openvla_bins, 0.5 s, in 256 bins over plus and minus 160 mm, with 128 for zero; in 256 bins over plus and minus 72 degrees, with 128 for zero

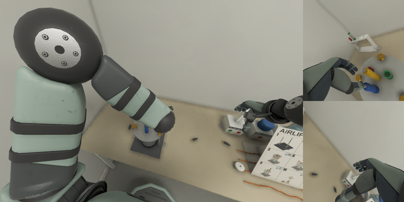R 349 68 423, 0 67 74, 27 -71 65, 81, tips 13 -10 103, 18 89 104, 3 90 105, -11 90 102. L -43 97 534, 1 65 76, 69 55 -48, 29, tips 12 -19 104, 20 -61 106, 5 -60 105, -8 -33 55. Base. Camera 717, 0 -68 -73

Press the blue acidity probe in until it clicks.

128 128 128 128 128 128 255 128 128 128 128 128 128 128 128 128 128 128 128 129 134 132 128 128 128 94 128 128 128 128 128 128 128 128 128 128 128 128 128 128 128
